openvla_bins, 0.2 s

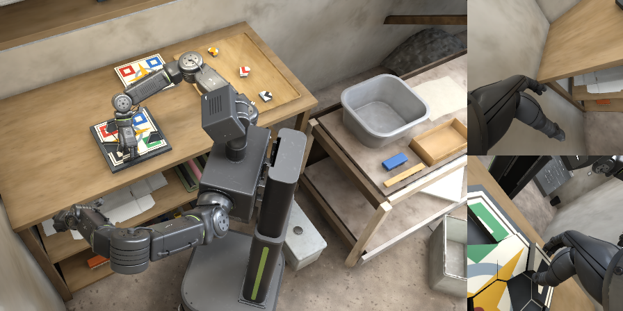R -401 -11 1780, -28 66 70, 48 73 -49, 37, tips 12 13 104, 19 63 105, 5 63 105, -8 36 47, -18 35 43. L -526 233 1510, -6 59 81, 91 37 -21, 79, tips 13 7 104, 20 -85 106, 5 -85 105, -8 -34 55, -18 -33 50. Base. Camera 1492, 6 -59 -80

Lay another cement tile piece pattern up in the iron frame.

127 130 131 128 128 128 71 128 128 128 128 128 128 128 128 128 128 128 128 128 128 128 128 128 128 128 128 128 250 128 128 128 128 128 128 128 128 128 128 128 128 128 128 128 128 128 128
